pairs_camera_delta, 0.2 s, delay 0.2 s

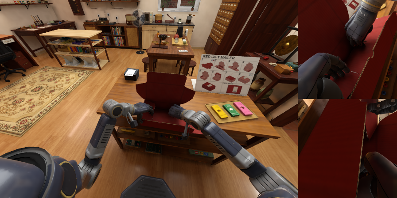R 179 104 677, 28 16 95, -88 -35 32, 0, tips 13 40 123, 20 52 126, 6 51 124, -13 49 122, -28 49 110. L -14 112 598, 20 63 75, -76 58 -29, 63, tips 15 -8 124, 21 -85 125, 4 -86 126, -12 -87 122, -28 -90 109. Base. Camera 1393, 0 -70 -71

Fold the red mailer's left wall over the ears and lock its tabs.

R: position x=+2 y=+10 z=+11 rotation rx=-1.7 ry=+0.3 rz=-0.1 grip=+1 thumb thumb_x=+8 thumb_y=+39 thumb_z=-23 index index_x=-2 index_y=-27 index_z=-15 middle middle_x=-1 middle_y=-9 middle_z=-5 ring ring_x=+1 ring_y=-5 ring_z=-3 little little_x=+0 little_y=+0 little_z=+0 | L: position x=-6 y=+7 z=+8 rotation rx=+0.9 ry=-7.7 rz=+14.6 grip=-2 thumb thumb_x=-1 thumb_y=-1 thumb_z=-1 index index_x=+0 index_y=+0 index_z=+0 middle middle_x=+1 middle_y=+0 middle_z=-1 ring ring_x=-1 ring_y=+2 ring_z=+0 little little_x=+0 little_y=+1 little_z=+0 | base forward=+0 left=+0 turn_left=+0.0
